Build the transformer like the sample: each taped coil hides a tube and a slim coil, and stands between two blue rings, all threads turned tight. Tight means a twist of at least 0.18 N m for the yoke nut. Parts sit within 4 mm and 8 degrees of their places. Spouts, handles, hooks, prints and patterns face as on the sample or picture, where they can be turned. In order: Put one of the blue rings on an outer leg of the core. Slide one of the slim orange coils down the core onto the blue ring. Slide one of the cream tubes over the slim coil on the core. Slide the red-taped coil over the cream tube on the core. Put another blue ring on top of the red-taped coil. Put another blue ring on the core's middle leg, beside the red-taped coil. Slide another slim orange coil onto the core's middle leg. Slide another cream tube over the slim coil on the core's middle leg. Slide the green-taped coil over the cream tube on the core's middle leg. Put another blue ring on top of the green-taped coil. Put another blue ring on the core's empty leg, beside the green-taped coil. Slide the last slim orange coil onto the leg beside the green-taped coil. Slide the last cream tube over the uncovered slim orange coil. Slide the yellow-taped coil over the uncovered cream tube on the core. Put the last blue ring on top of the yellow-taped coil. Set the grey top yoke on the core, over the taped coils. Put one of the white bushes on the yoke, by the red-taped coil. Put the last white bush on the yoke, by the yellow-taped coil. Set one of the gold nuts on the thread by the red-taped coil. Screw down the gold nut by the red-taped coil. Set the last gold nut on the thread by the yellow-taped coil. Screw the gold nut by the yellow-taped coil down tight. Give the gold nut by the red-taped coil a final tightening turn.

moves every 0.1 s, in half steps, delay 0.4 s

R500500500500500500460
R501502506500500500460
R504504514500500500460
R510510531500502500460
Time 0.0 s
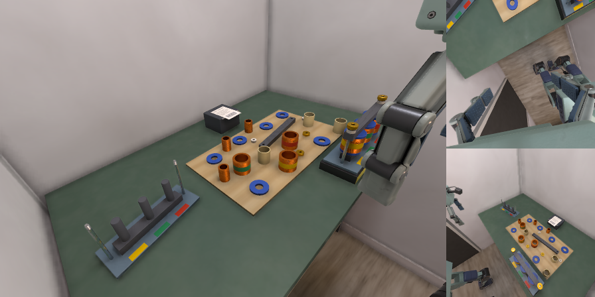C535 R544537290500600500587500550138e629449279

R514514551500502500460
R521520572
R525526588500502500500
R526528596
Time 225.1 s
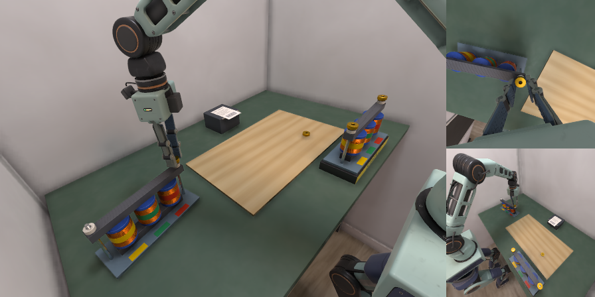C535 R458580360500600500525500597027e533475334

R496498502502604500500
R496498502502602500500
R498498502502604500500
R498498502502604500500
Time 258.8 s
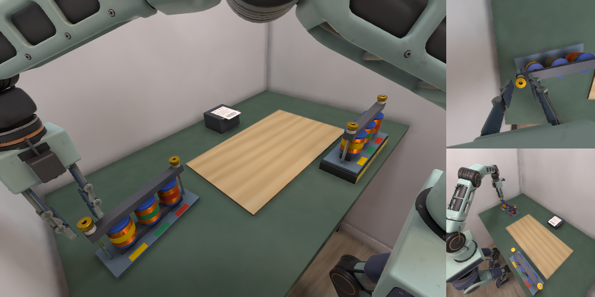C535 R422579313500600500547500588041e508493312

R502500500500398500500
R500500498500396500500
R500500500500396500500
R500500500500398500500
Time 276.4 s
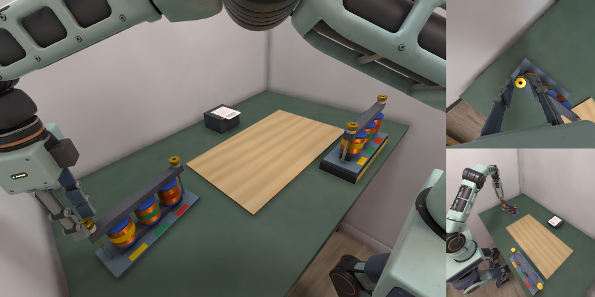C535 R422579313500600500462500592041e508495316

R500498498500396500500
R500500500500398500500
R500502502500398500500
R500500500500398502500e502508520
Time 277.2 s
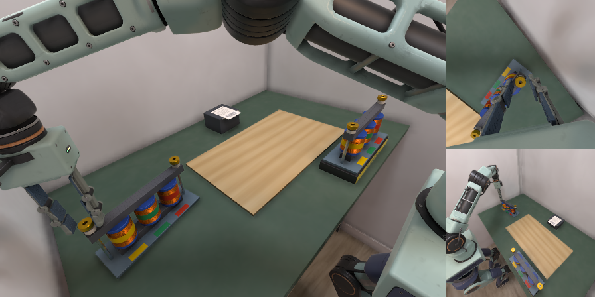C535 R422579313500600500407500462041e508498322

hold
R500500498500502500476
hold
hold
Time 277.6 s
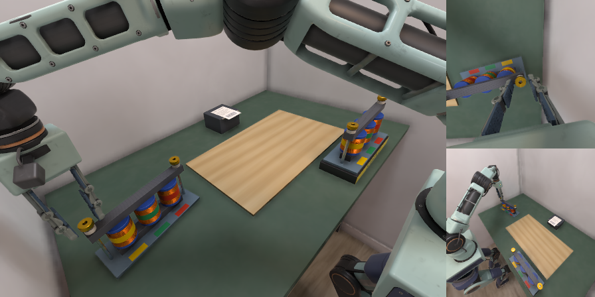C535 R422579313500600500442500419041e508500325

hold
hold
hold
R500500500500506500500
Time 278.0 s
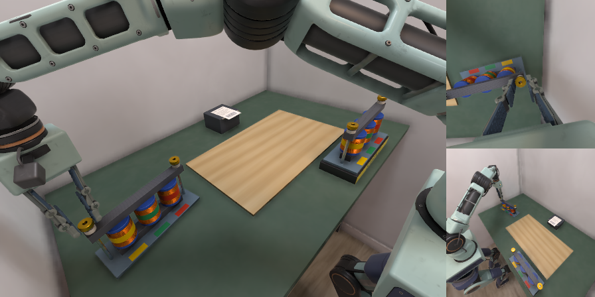C535 R422579313500600500442500419027e508500325

R500500500500542500500
R500500500500582500500
R500500500500600500500
R500500500500602500500
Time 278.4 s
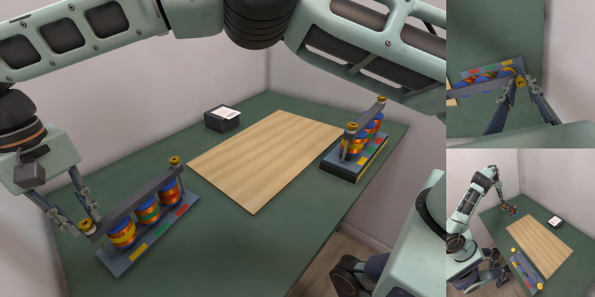C535 R422579313500600500441500419026e508500325

R500500500500602500500
R500500500500604500500
R500500500500604500500e499494490
R498500500500604500500
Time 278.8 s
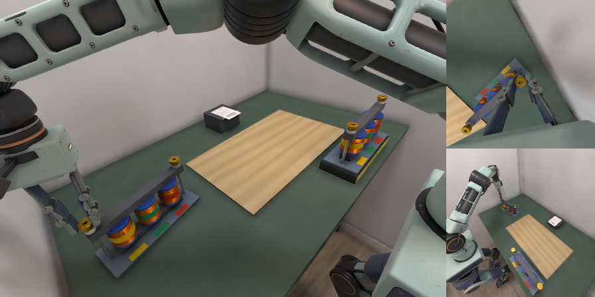C535 R422579313500600500405500467026e509498323

R498500500500602500500
R498500500500602500500
R498500500500604500500
R498500500500604500500
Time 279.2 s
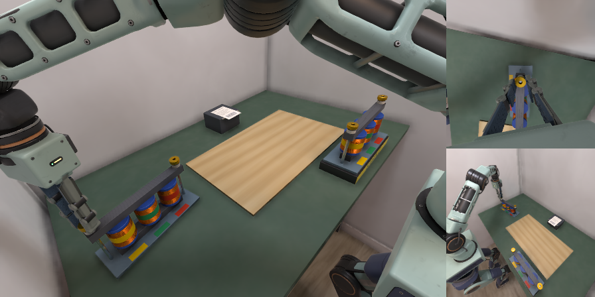C535 R422579313500600500410500544026e509496320

R498500500500604500500
R498500500500602500500
R498498500500602500500
R498498502500604500500
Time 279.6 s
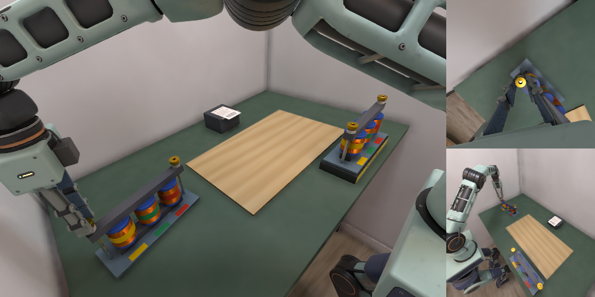C535 R422580313500600500468500595026e509495317

R498498502502604500500
R498498502502602500500
R498498502502602500500e501498490
R498498502500596502514
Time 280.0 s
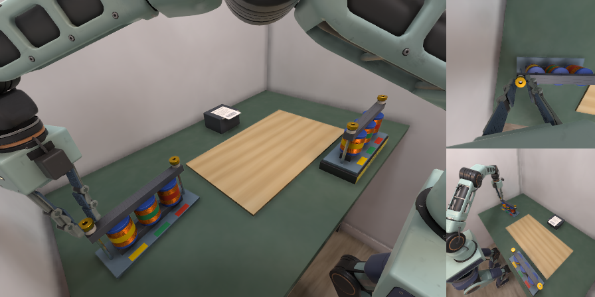C535 R422580313500600500544500590026e508494313

R498500502500560502500
hold
hold
hold
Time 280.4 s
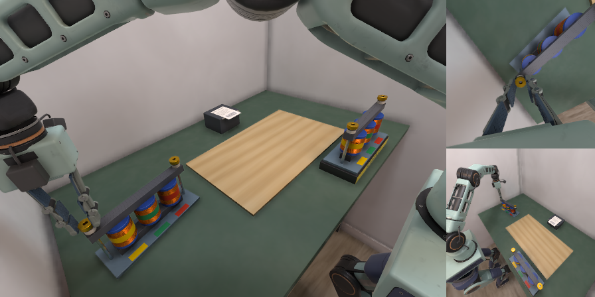C535 R422580313500600500594500533027e508493309

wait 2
R500500500500494500500
R500500500500458500500
R500500500500418500500
R500500500500400500500
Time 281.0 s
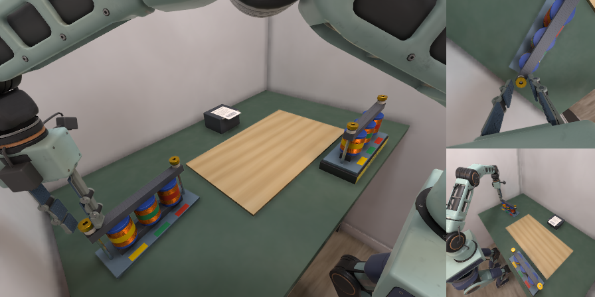C535 R422580313500600500599500516040e508492309

R500500500500398500500
R502500500500396500500
R502500500500396500500
R500500500500398500500
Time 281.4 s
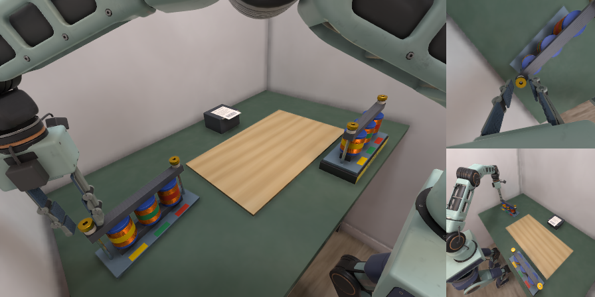C535 R422580313500600500588500547040e508493310

R500500500500398500500
R500500500500398500500
R500500500500398500500
R500500500500398500500
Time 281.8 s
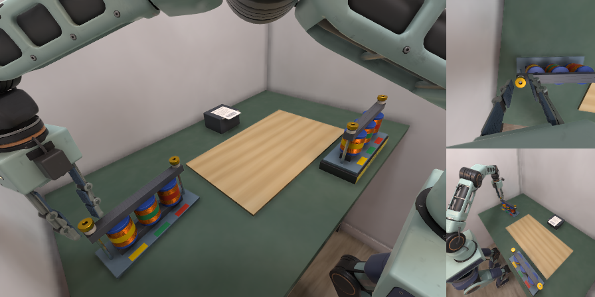C535 R422579313500600500529500596040e508493314

R500500500500398500500
R500500500500398500500
R500500500500398500500
R500500498500398500500
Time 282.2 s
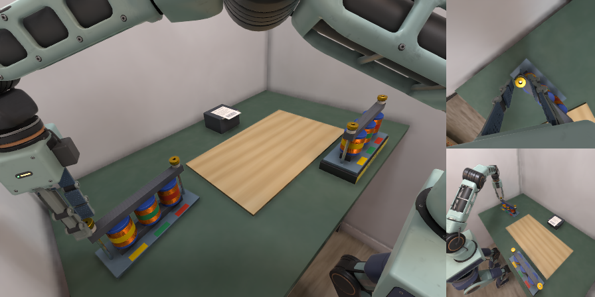C535 R422579313500600500453500588040e508495317

R500502500500396500500e500514520
R500502500500398500500
R500500500500398502500
R500500498500396502500
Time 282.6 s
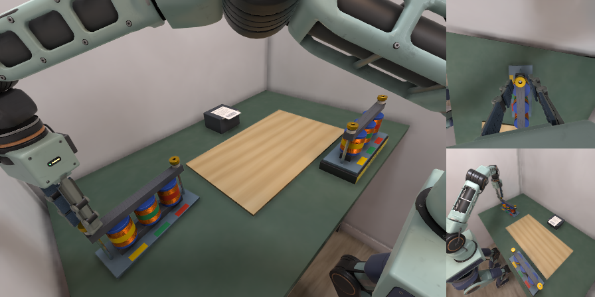C535 R422579313500600500405500530040e508497320

R500500500500404500500
R500500500500442500500
R500500500500480500500
hold
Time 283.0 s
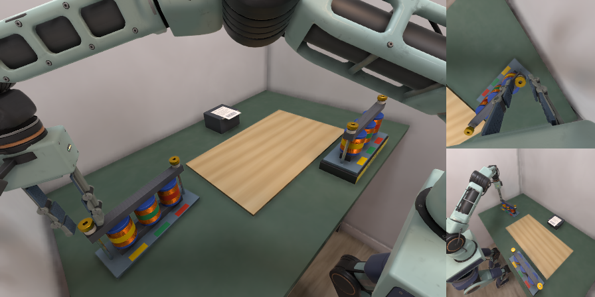C535 R422580313500600500412500453040e508499324

R500500500500500500476
hold
hold
hold
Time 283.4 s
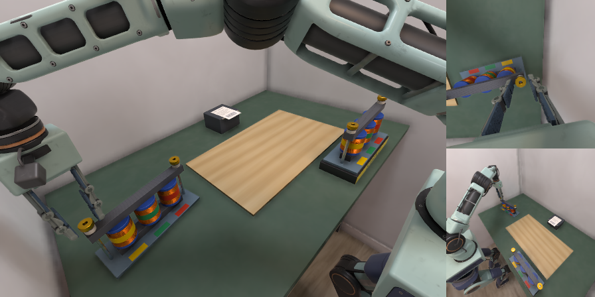C535 R422580313500600500442500419040e508500325

hold
hold
R500500500500508500500
R500500500500542500500
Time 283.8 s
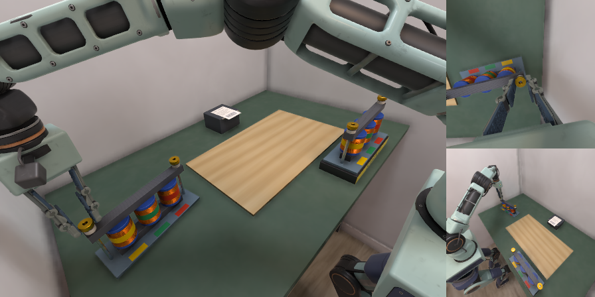C535 R422580313500600500442500419028e509500325

R500500500500576498500
R500500500500592500500
R500500500500596500500
R500500500500596500500
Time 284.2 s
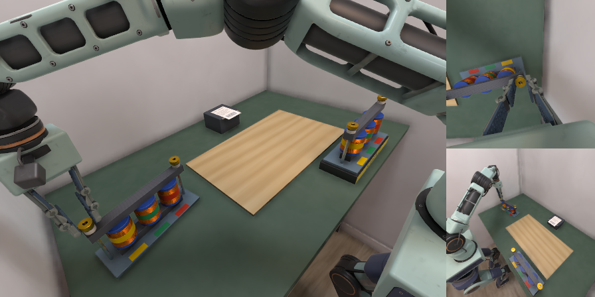C535 R422580313500600500440500420027e509500325

R500500500500596500500
R500500500500596500500e499496492
R498500500500596500500
R498500500500594500500
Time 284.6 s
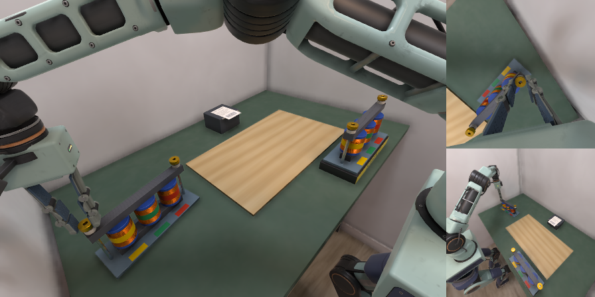C535 R422580313500600500404500473027e509498322

R498500500500590500500
R498500500500556500500
hold
hold
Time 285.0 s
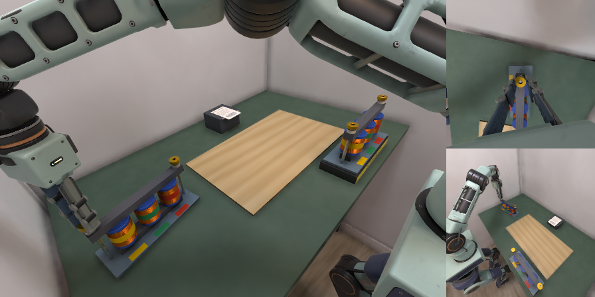C535 R422580313500600500410500544027e509496320

R498500500500500500500
hold
R498500500500504500500
R498500500500526500500
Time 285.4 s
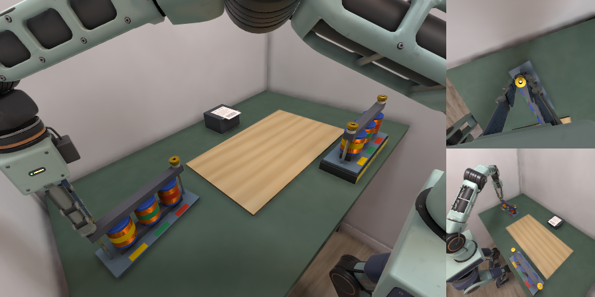C535 R422580313500600500437500577027e509495318

R498500500500546500500
R498500500500536500500
hold
hold
R498500500500528500500
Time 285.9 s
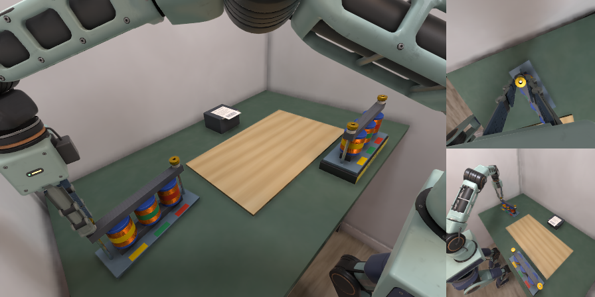C535 R422580313500600500444500583027e509495317

R498500500500552500500
R498500500500536500500
R498500500500514500500
hold
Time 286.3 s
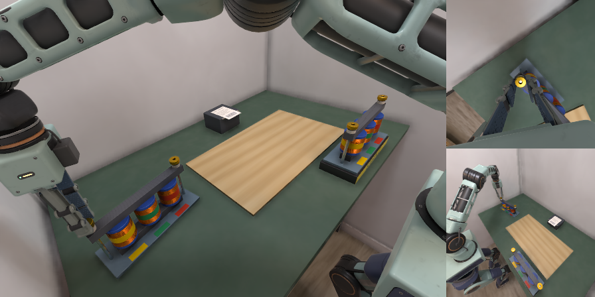C535 R422580313500600500458500591027e508495317

hold
R498500500500514502500
R498500502500526502500
R500500502500520500500
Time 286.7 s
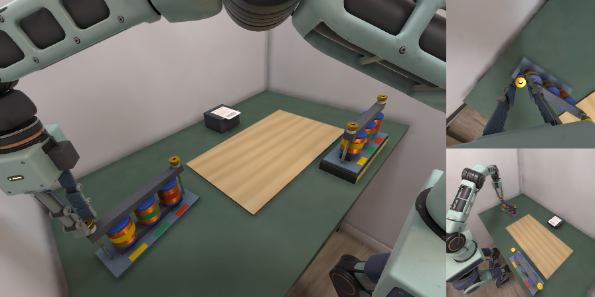C535 R422580313500600500481500598027e508495315

hold
R500500502500504500500
R500500502500502500500
R500500500500506500500
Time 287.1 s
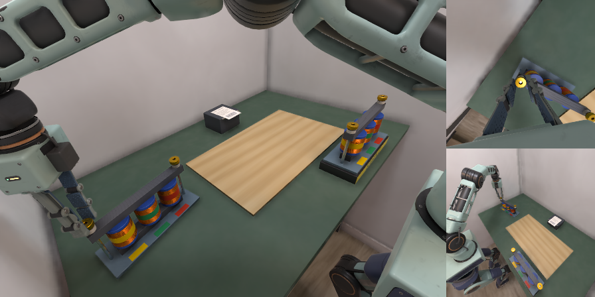C535 R422580313500600500491500600028e508494315

R500500500500528500500
R498500500500548500500
R500498502500536500500
hold
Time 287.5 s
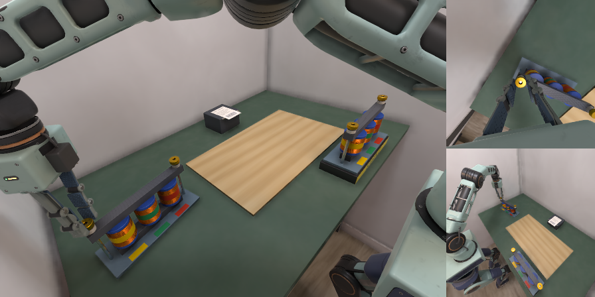C535 R422580313500600500494500600027e508494315

R500498500500502500500
hold
hold
hold
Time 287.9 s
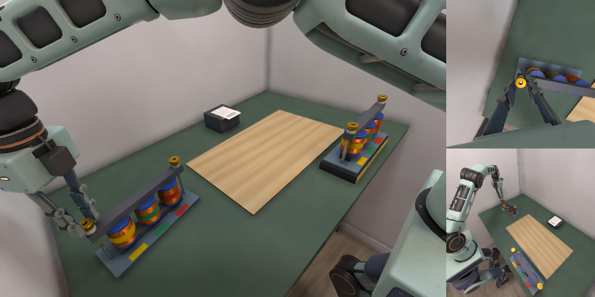C535 R422580313500600500518500598026e508494314

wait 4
R500498500500544500500
R500498500500580500500
R500498500502558500500
R502498500502524500500
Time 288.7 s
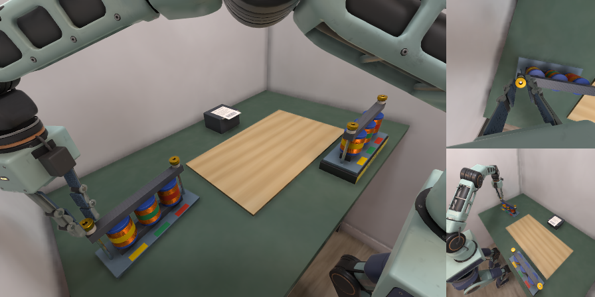C535 R422580313500600500520500598026e508494314

hold
R500498500
hold
hold
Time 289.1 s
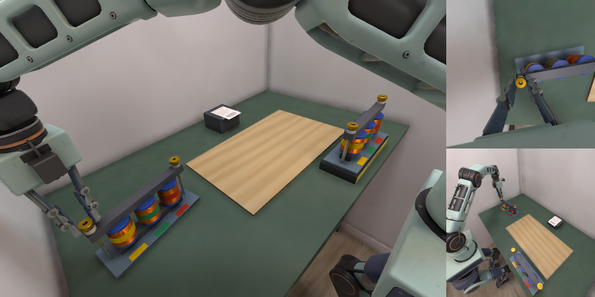C535 R422580313500600501554500584026e508494312

R500498500500516500500
R500498500500528500500
R500498500500522500500
hold
hold
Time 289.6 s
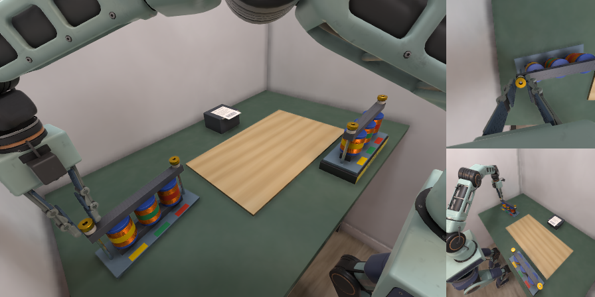C535 R422580313500600501556500583026e508493311

R502498500500502500513
hold
hold
hold
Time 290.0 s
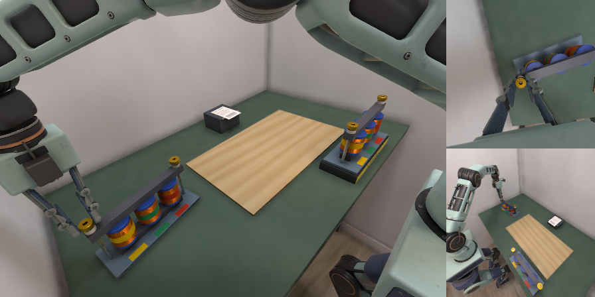C535 R422580313500600500565500576027e508493311

R500500500
R500490500
R500480500500498500500
R507464509500496500500
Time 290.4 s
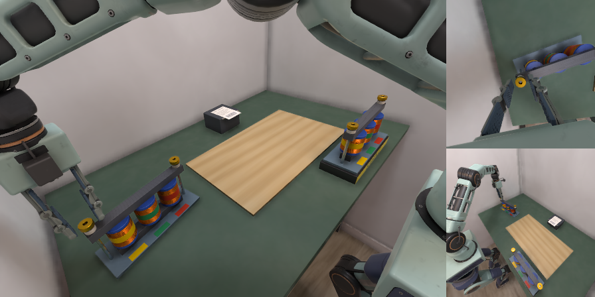C535 R422579313500600500566500575040e508493311

R519456524500494500500
R539468552498492500500e535460536
R553490574498490500500e544454549
R561500585500490500500e548456546
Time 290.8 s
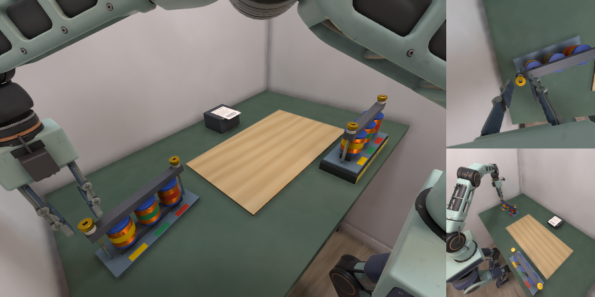C535 R422576313500600500565500576040e508493311

R565500587500490500500
R565498587500490498500
R563498585500492498500
R561500583500492500500
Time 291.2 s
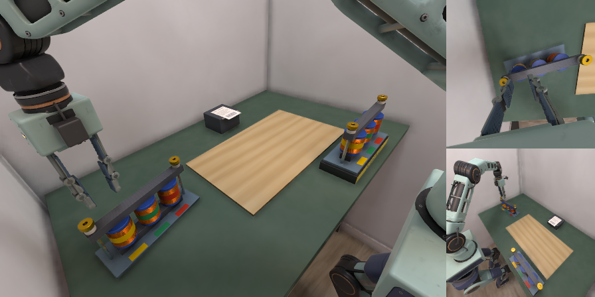C535 R431571326500600500560500580040e516484317

R563502583502492500500
R555504572502492498500
R541510555500494498500
R524526533500496500500
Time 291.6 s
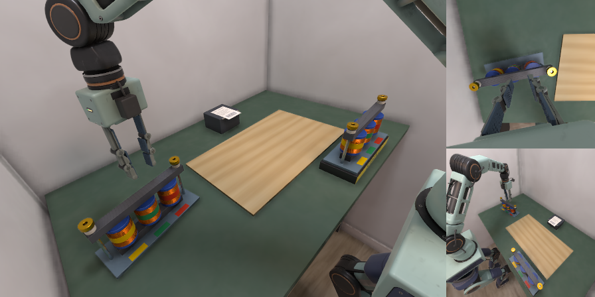C535 R446571345500600500555500584040e527476326

R512536517
R502534504
R500526502
R500514500
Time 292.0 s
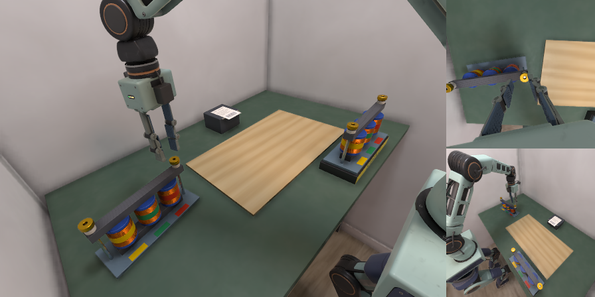C535 R456573359500600500550500587040e534473332

hold
hold
R500500500500500500477
hold
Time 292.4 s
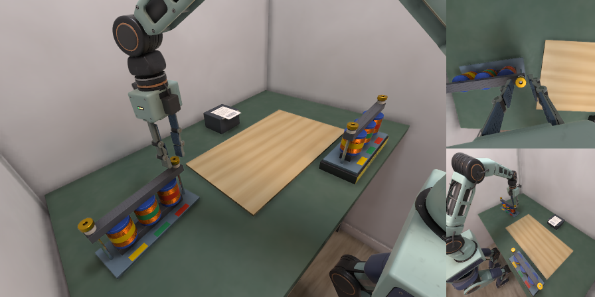C535 R457579360500600500549500587040e533474334

hold
hold
hold
hold
R500500498500508500500
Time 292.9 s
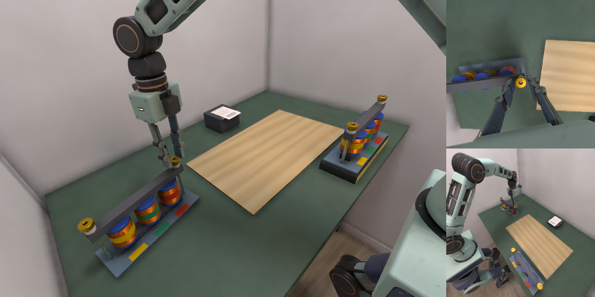C535 R457580360500600500549500587031e533475334

R500500500500544500500
R500500500500576498500
R500500498500556498500
R498500498500520500500
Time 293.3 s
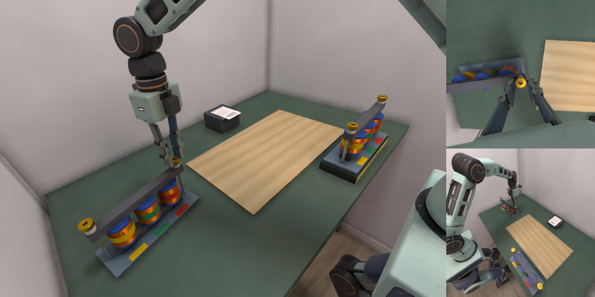C535 R457580360500600500549500587027e533475334

hold
hold
R500500500500528500500
R500500500500552500500
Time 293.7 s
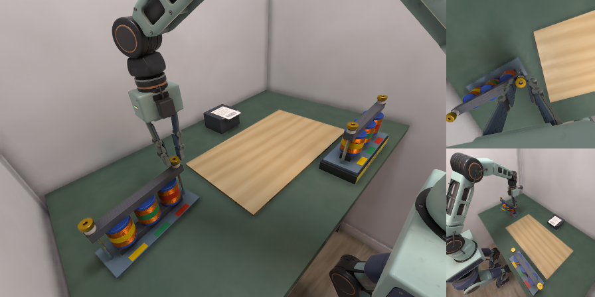C535 R457580360501600500578500562027e532474331

R498498498500538500500
hold
hold
R498498498500528502500
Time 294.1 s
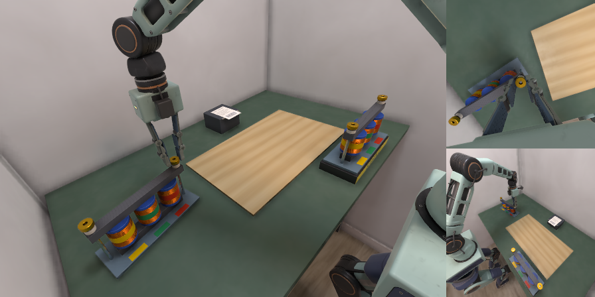C535 R457580360500600500584500554026e531474330

R498498498500550502500
R498498498500536500500
R498498498500514500500
hold
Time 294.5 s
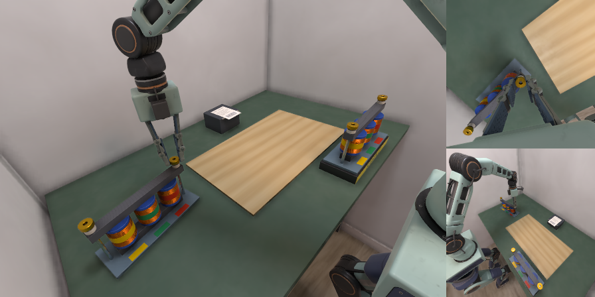C535 R457580360500600500592500539026e531474329

hold
R498498498500528500500
R498498498500550500500
R498498498500536500500
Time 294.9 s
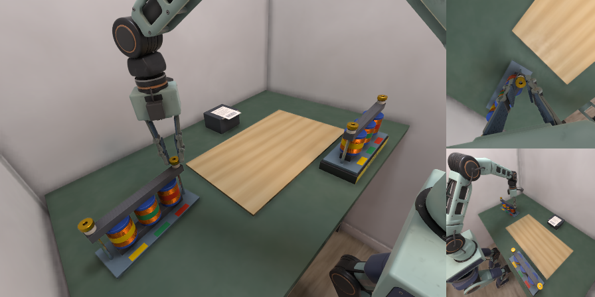C535 R457580360500600500599500515026e530474327

R498498498500514502500
hold
hold
R498498500500516500500
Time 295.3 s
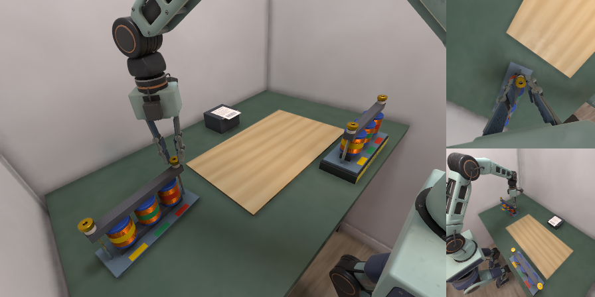C535 R458580360500600500600500497026e529474326

R498498500500528500500
R498498498500520500500
hold
hold
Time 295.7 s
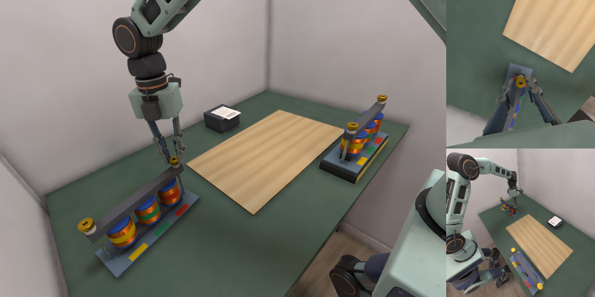C535 R458580360500600500600500491026e529474326

R498498500500516502500
R498498500500528502500e500498502
R498498500500522500500
hold
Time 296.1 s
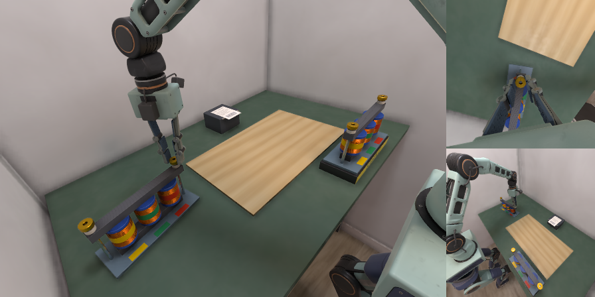C535 R458580360501600500598499479026e529474325

hold
R498498500500502502519
hold
hold
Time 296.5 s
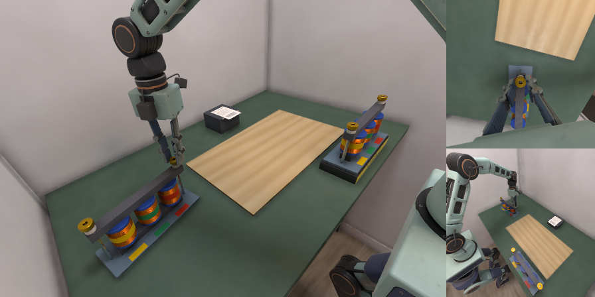C535 R458580360501600500594499467026e529474325

hold
hold
R500492500
R500478500
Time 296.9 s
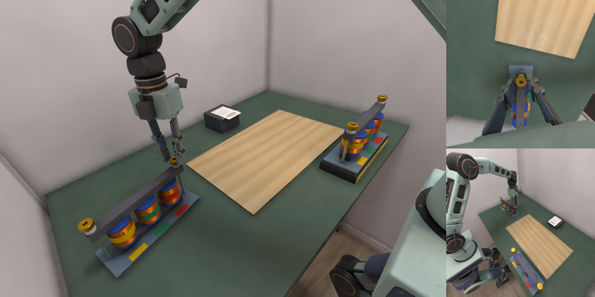C535 R457579360500600500594500465038e529473325

R502456500
R508438497
R525422489
R545420476500500500540
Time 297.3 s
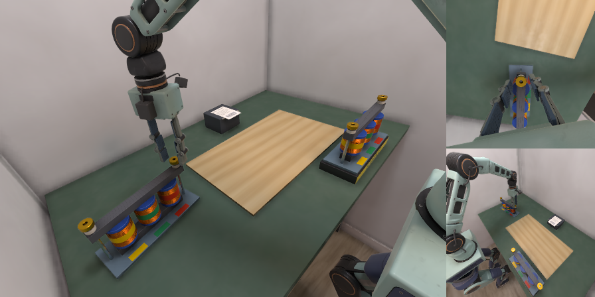C535 R457579360500600500594500465045e529473325

R566434466500500498540
R580454460500500498540
R576468462500500498537
R563474468
